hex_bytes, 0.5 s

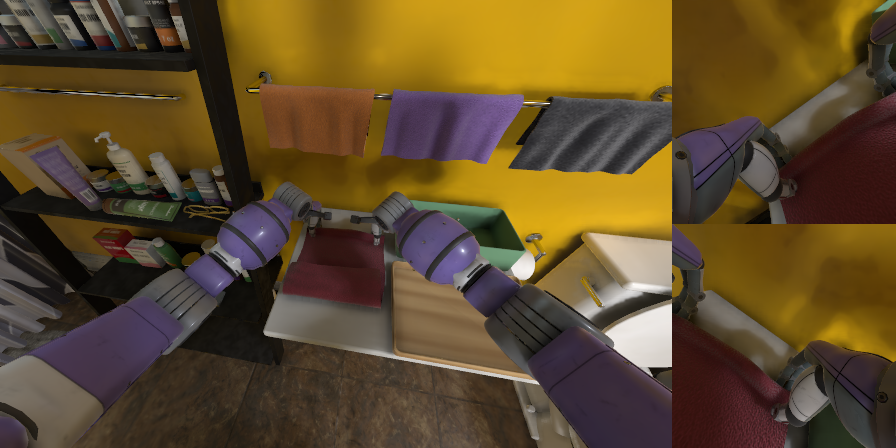R 125 516 466, 0 100 0, 16 0 99, 22, tips 15 27 124, 24 63 125, 6 66 125, -10 40 66. L -69 516 500, 0 100 0, -16 0 -99, 22, tips 15 -27 124, 23 -64 125, 7 -64 125, -10 -40 66. Base. Head 9 45. Camera 533, 0 70 71, 100 0 0

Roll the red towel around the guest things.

8097A87F5800800800F1C8028578017F578780780079F8028008008008018567F7800800800FFF7FF7A1802802870803800864802800800800800800800800800
